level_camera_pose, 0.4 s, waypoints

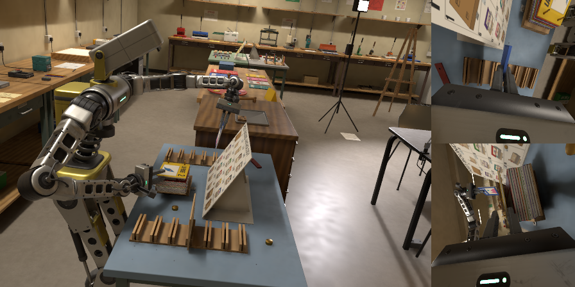R -150 632 1301, 57 10 81, 0 99 -12, 21. L 84 522 1654, -20 94 -28, -98 -20 6, 4. Base. Camera 742, 3 35 94, 100 -10 0
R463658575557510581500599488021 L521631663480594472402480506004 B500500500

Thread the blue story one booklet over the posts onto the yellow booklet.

R463647574547506588508599489020 L498629642440564452424436509000
